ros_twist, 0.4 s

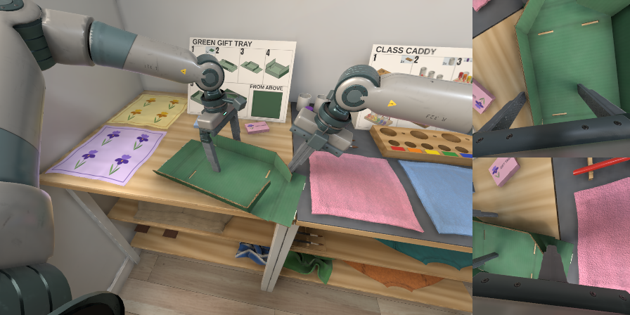R 568 17 42, 5 30 -95, -10 -95 -30, 0. L 580 222 20, 5 -14 -99, -99 13 -7, 126. Base. Head 20 42. Camera 132 28 445, 70 25 -67, 34 -94 0

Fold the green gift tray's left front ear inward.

right_twist: {linear: {x: -0.042, y: 0.083, z: -0.001}, angular: {x: 0.13, y: -0.01, z: -0.01}}
right_gripper: {position: 0.000}
left_twist: {linear: {x: 0.000, y: 0.000, z: 0.000}, angular: {x: 0.00, y: 0.00, z: 0.00}}
left_gripper: {position: 0.128}
cmd_vel: {linear: {x: 0.000, y: 0.000}, angular: {z: 0.000}}
head: {pan: 0.00, tilt: 0.00}
